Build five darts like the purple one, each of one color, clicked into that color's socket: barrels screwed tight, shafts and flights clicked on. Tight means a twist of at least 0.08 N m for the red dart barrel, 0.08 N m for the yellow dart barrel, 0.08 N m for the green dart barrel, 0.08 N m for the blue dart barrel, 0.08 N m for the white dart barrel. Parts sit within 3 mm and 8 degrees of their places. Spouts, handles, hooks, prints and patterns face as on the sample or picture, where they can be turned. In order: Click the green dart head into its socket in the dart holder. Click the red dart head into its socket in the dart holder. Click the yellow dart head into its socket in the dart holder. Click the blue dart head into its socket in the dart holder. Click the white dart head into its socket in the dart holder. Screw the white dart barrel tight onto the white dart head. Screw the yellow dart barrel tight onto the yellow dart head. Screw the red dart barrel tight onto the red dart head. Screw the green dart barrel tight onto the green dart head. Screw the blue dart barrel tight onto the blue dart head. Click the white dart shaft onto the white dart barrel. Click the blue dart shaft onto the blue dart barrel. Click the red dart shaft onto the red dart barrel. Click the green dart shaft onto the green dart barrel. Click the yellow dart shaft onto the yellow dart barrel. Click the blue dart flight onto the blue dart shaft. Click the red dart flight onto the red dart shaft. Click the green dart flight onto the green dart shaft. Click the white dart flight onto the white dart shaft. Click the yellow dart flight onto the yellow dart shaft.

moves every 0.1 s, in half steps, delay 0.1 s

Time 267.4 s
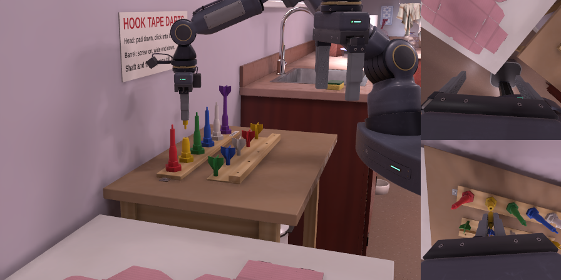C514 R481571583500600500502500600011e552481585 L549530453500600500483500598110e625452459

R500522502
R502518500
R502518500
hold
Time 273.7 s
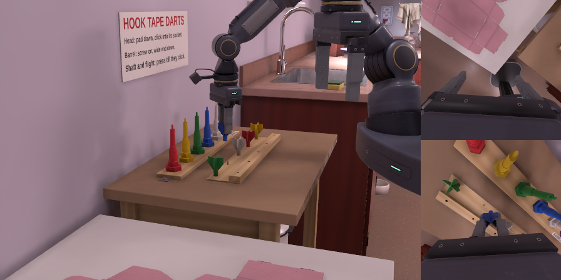C514 R506574589500600500459500591021e568466597 L549530453500600500483500598110e625452459

R464424615
R464434613
R468446602
R476462579
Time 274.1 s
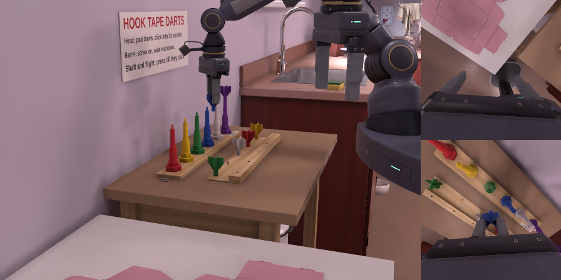C514 R500561610500600500459500591021e570467604 L549530453500600500483500598110e625452459

R486478549
R495490521
hold
hold
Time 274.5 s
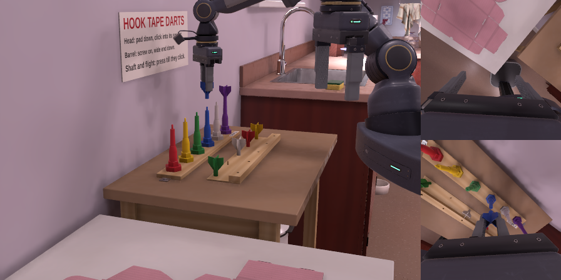C514 R496555622500600500459500591021e568469608 L549530453500600500483500598110e625452459

hold
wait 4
R502514498
R502528498
R502530500
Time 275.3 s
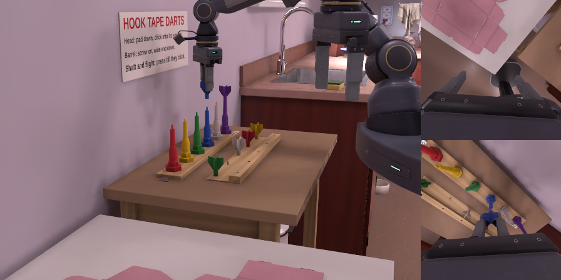C514 R496556622500600500459500591021e568469608 L549530453500600500483500598110e625452459

R502522500
R502520500
R502520500
R502514500e491506493
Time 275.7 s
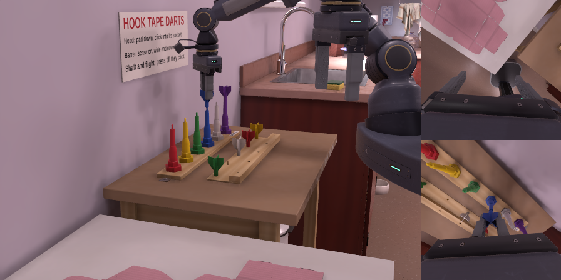C514 R496562622500600500459500591021e566471608 L549530453500600500483500598110e625452459

hold
hold
hold
R502516500
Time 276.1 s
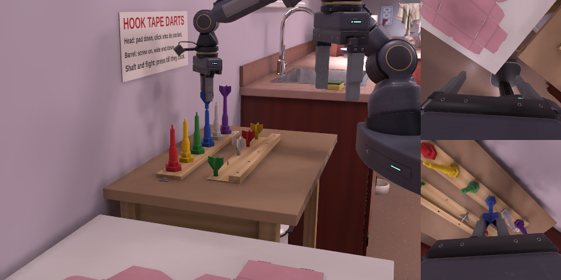C514 R496563622500600500460500591021e565471607 L549530453500600500483500598110e625452459

R504524499
R504532499
R502536500
R502534500
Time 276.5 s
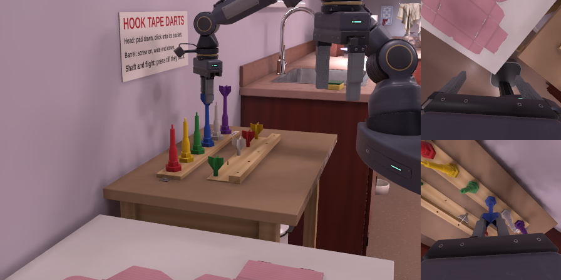C514 R496565622499600501459499591021e564472607 L549530453500600500483500599110e625452459

hold
hold
R502514500
R504498499
R502494500
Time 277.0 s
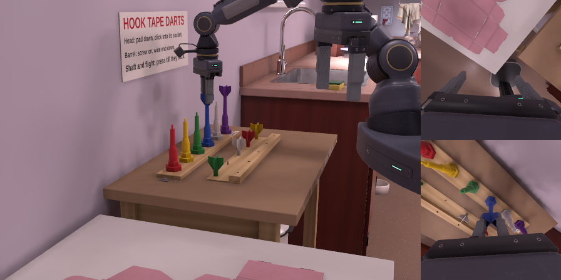C514 R496565622500600501459499591021e565472607 L549530453500600500483500598110e625453459

hold
hold
hold
R502494500500500500517
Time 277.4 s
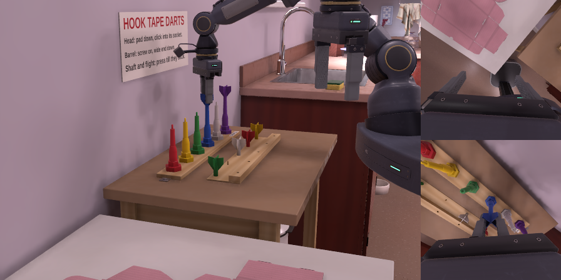C514 R496565622500600500459500591021e565472607 L549530453500600500483500598110e625453459

hold
hold
hold
hold
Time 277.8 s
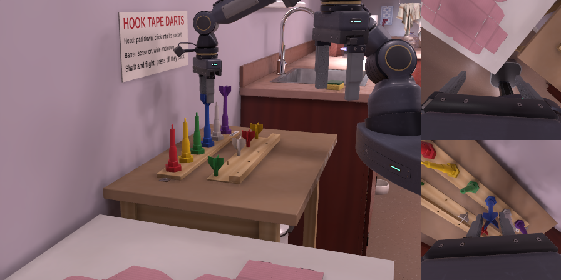C514 R496564622500600500459500591038e565471607 L549530453500600500483500598110e625452459

hold
R502496500
R504478499
R506460499
R514446502
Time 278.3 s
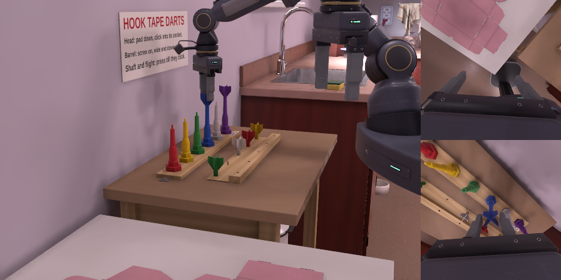C514 R496560622500600500459500591038e567470607 L549530453500600500483500598110e625452459

R531446503
R564474506
R595508511
R611542512
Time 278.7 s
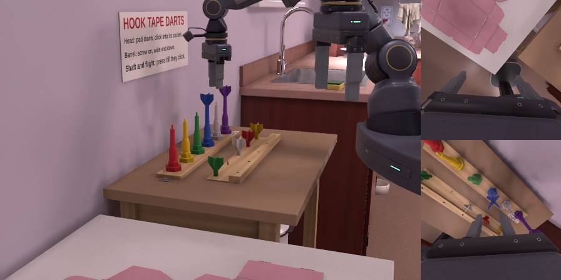C514 R508555624500600500460500591038e578462609 L549530453500600500483500599110e625452459

R611566510
R590586508
R560594506
R529590503
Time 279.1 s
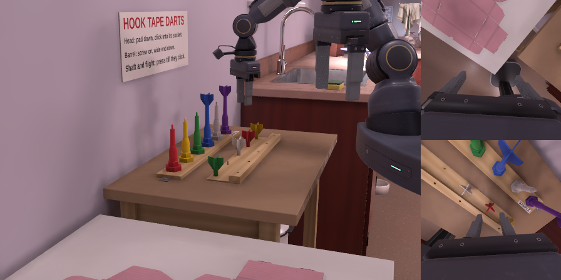C514 R527571625500600500459500591038e583460612 L549530453500600500483500598110e625452459

R512582500
R504560499
R502538500
R500516500
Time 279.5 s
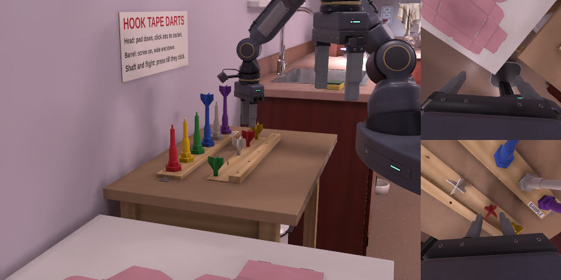C514 R528585625500600500459500591038e575465613 L549530453500600500483500598110e625452459

hold
hold
R502498500
R502502500
R502516500
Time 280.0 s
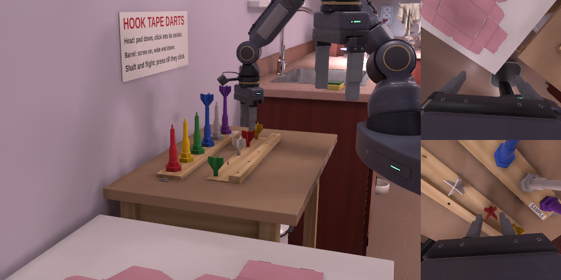C514 R528586625500600500459500591038e575466613 L549530453500600500483500598110e625452459

R502530500
R502536500
R502534500500500500462
R502522500
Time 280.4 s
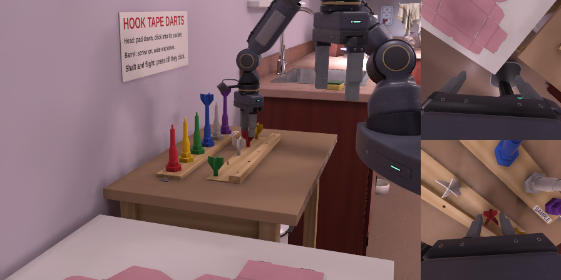C514 R528593625500600500460500591038e570470613 L549530453500600500483500598110e625452459

R502508500
hold
hold
hold
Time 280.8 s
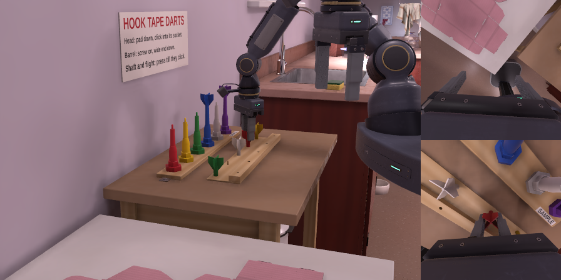C514 R528595625500600500459500591022e569470614 L549530453500600500483500598110e625452459

hold
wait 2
R502492500
R500486500
R497472496
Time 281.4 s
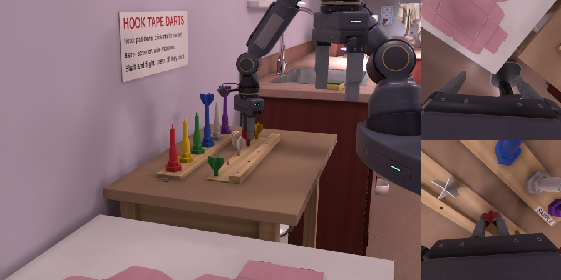C514 R528594625500600500460500591021e570470614 L549530453500600500483500598110e625452459

R492460487
R472444464
R452434441
R434426420
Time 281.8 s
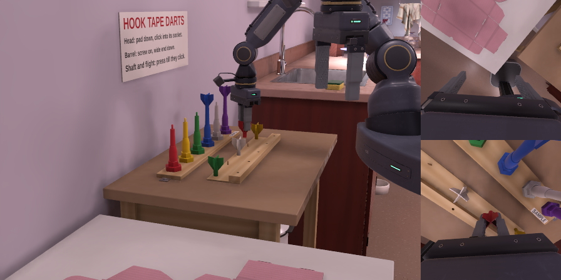C514 R523584620500600500459500591021e573467611 L549530453500600500483500598110e625452459

R422422407
R417420400
R417422400
R417426400
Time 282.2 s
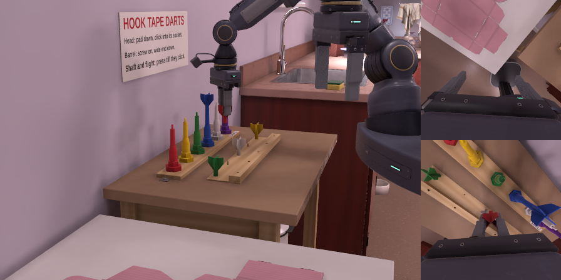C514 R504566598500600500460500591021e570465599 L549530453500600500483500598110e625452459

R419434404
R418448404
R417462402
R419478404
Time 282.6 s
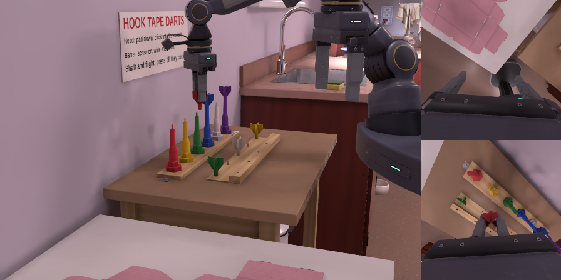C514 R486554577501600500460500591021e560472588 L549530453500600500483500598110e625452459

R427490415
R445504436
R465512461
R485510482
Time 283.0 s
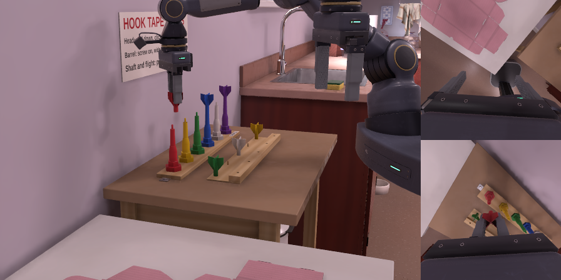C514 R474555563501600501460500591021e550485578 L549530453500600500483500599110e625452459

hold
hold
hold
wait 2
R500498502
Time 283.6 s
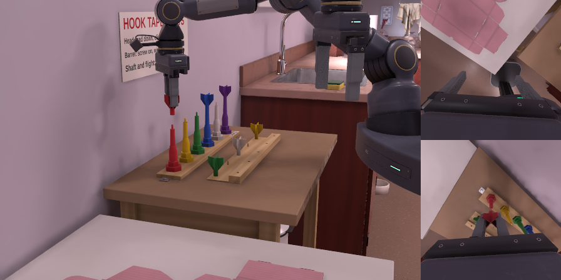C514 R473555563500600500460500591021e550486578 L549530453500600500483500598110e625452459

R501498504
hold
hold
hold
R502514500
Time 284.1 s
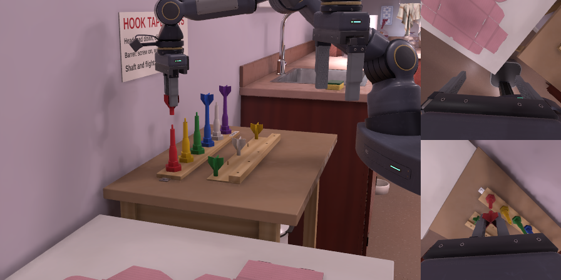C514 R473555563500600500460500591021e549486578 L549530453500600500483500598110e625452459

R504528499
R504530499
R502524502
R502522502
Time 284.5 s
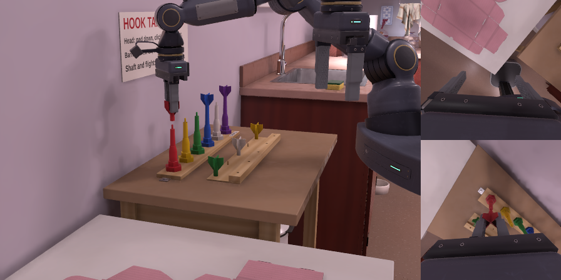C514 R473560563500600500460500591021e549487578 L549530453500600500483500598110e625452459

R502520502
R502512502
hold
R502510502500498500500
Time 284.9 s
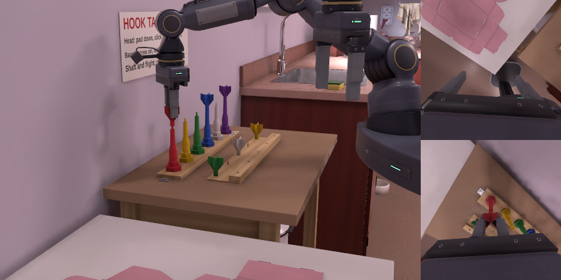C514 R473563563500600500459500591021e548488578 L549530453500600500483500598110e625452459

hold
R504506501500500500500
hold
R502508502
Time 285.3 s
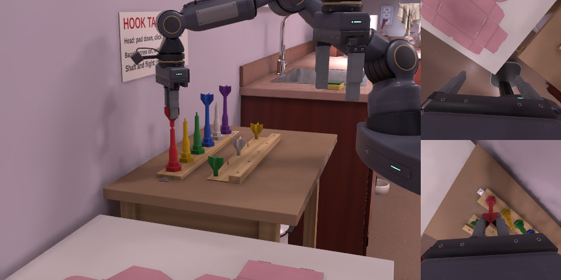C514 R473563563499600500459500591021e549487578 L549530453500600500483500598110e625452459

R502516502
R502526502
R505534503
R505540503
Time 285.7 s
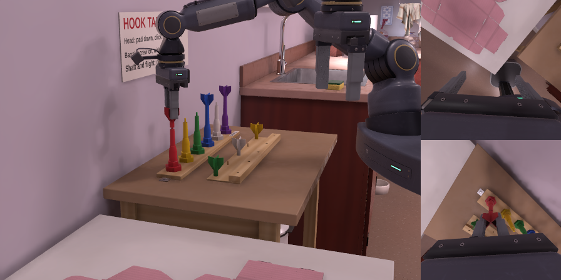C514 R473564563499600500459500591021e548488578 L549530453500600500483500599110e625452459

R503540504
hold
hold
R502514502
